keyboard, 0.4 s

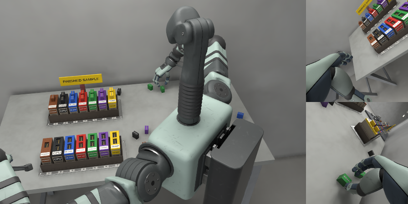R 44 973 1310, 1 100 0, -95 1 -31, 29, tips 13 18 105, 20 60 105, 5 60 105, -8 34 55. L -446 799 588, 0 100 0, 41 1 -91, 81, tips 13 27 93, 18 -105 93, 4 -106 95, -11 -106 91. Base. Camera 1873, 0 64 77, 100 0 0

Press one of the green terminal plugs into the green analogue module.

R> f15 x10 thumb 0 6 0 index 0 -5 0 middle 0 -6 0
